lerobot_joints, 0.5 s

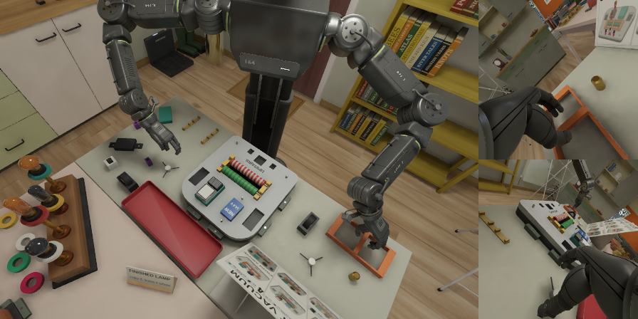R joints 66 85 -103 114 112 -34 -68, 352 -299 84, 1 1 -100, 30 95 1, 71, tips 12 -3 105, 20 81 105, 5 81 105, -8 34 56, -18 33 50. L joints 42 62 -66 95 29 -78 103, 497 426 60, 0 0 -100, -48 -87 0, 32, tips 13 -17 104, 20 -61 105, 5 -61 105, -8 -34 56, -18 -33 50. Torso joints 813. Base. Camera 835 73 813, -56 -12 -82, -26 96 4
{"right_j1.pos": 65.7, "right_j2.pos": 84.7, "right_j3.pos": -102.7, "right_j4.pos": 114.0, "right_j5.pos": 112.2, "right_j6.pos": -33.5, "right_j7.pos": -67.7, "right_grip.pos": 88, "right_thumb_x.pos": 12.4, "right_thumb_y.pos": -2.6, "right_thumb_z.pos": 104.7, "right_index_x.pos": 20.2, "right_index_y.pos": 81.2, "right_index_z.pos": 105.2, "right_middle_x.pos": 5.3, "right_middle_y.pos": 81.1, "right_middle_z.pos": 104.7, "right_ring_x.pos": -8.0, "right_ring_y.pos": 33.8, "right_ring_z.pos": 55.5, "right_little_x.pos": -18.1, "right_little_y.pos": 32.9, "right_little_z.pos": 49.6, "left_j1.pos": 41.8, "left_j2.pos": 62.0, "left_j3.pos": -66.1, "left_j4.pos": 94.9, "left_j5.pos": 28.8, "left_j6.pos": -77.7, "left_j7.pos": 102.9, "left_grip.pos": 39, "left_thumb_x.pos": 12.6, "left_thumb_y.pos": -17.1, "left_thumb_z.pos": 104.2, "left_index_x.pos": 19.6, "left_index_y.pos": -61.4, "left_index_z.pos": 105.1, "left_middle_x.pos": 5.2, "left_middle_y.pos": -61.4, "left_middle_z.pos": 104.9, "left_ring_x.pos": -8.4, "left_ring_y.pos": -33.8, "left_ring_z.pos": 55.6, "left_little_x.pos": -18.3, "left_little_y.pos": -32.9, "left_little_z.pos": 50.3, "t1.pos": 813.1, "forward.pos": 0.0, "left.pos": 0.0, "turn_left.pos": 0.0}

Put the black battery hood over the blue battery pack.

{"right_j1.pos": 60.5, "right_j2.pos": 95.3, "right_j3.pos": -104.5, "right_j4.pos": 104.9, "right_j5.pos": 129.3, "right_j6.pos": -18.4, "right_j7.pos": -68.0, "right_grip.pos": 88, "right_thumb_x.pos": 12.5, "right_thumb_y.pos": -2.3, "right_thumb_z.pos": 104.7, "right_index_x.pos": 20.2, "right_index_y.pos": 81.4, "right_index_z.pos": 105.1, "right_middle_x.pos": 5.2, "right_middle_y.pos": 81.3, "right_middle_z.pos": 104.7, "right_ring_x.pos": -8.0, "right_ring_y.pos": 33.5, "right_ring_z.pos": 54.8, "right_little_x.pos": -17.9, "right_little_y.pos": 32.9, "right_little_z.pos": 49.7, "left_j1.pos": 41.9, "left_j2.pos": 62.0, "left_j3.pos": -66.1, "left_j4.pos": 94.8, "left_j5.pos": 28.8, "left_j6.pos": -77.7, "left_j7.pos": 102.9, "left_grip.pos": 39, "left_thumb_x.pos": 12.7, "left_thumb_y.pos": -16.3, "left_thumb_z.pos": 104.4, "left_index_x.pos": 19.6, "left_index_y.pos": -60.9, "left_index_z.pos": 105.3, "left_middle_x.pos": 5.2, "left_middle_y.pos": -61.5, "left_middle_z.pos": 104.9, "left_ring_x.pos": -8.4, "left_ring_y.pos": -33.8, "left_ring_z.pos": 56.2, "left_little_x.pos": -18.1, "left_little_y.pos": -32.9, "left_little_z.pos": 50.4, "t1.pos": 813.1, "forward.pos": 0.1, "left.pos": 0.1, "turn_left.pos": 0.0}
